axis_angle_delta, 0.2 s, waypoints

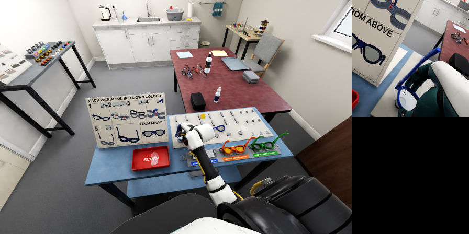R 465 -235 64, 13 25 -96, 98 -15 10, 39, tips 15 19 124, 24 73 125, 6 73 125, -10 41 58, -21 41 52. Base. Head -23 47. Camera 64 -35 714, 63 -26 -73, -39 -92 0

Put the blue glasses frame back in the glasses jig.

position: -2.9 -1.0 -0.1; rotation: -0.91 0.41 0.00 2.0; gripper: 2.4; thumb: 0.1 1.8 -0.3; index: -0.1 -1.0 -0.2; middle: 0.0 -0.8 -0.2; ring: 0.0 0.1 -0.1; little: 0.0 0.0 0.0
base: 0.0 0.0 0.0
